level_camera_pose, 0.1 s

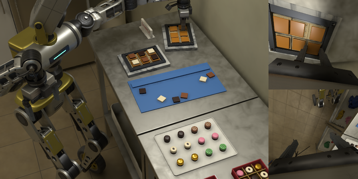R -360 1014 989, 0 100 0, 59 0 81, 110. L 209 1281 1838, 1 100 0, -4 0 100, 40. Base. Camera 1329, -3 69 72, 100 4 0
R410753497500600500559500581110 L552820710501600500496500600040 B500500500

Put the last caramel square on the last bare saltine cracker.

L552821710500600500496500600037
